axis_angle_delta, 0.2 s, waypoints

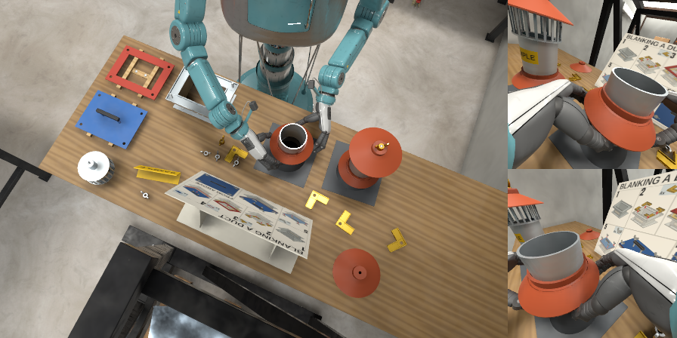R 489 56 88, -28 65 -70, 93 37 -3, 81, tips 15 -1 124, 21 95 125, 4 95 125. L 437 140 90, 53 -62 -57, -74 -67 4, 82, tips 15 1 125, 21 -96 126, 4 -95 125. Base. Camera 899 43 1251, -27 -4 -96, -16 99 1

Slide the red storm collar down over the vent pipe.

right position: 0.0 0.0 -2.5; rotation: -0.38 -0.79 -0.49 0.1; gripper: 8.5; thumb: 0.0 -0.3 0.0; index: 0.0 0.2 0.0; middle: 0.0 0.0 0.0
left position: -0.1 0.0 -2.3; rotation: 0.80 -0.01 0.60 0.1; gripper: 8.4; thumb: 0.0 0.1 0.0; index: 0.0 -0.1 0.0; middle: 0.0 -0.1 0.0
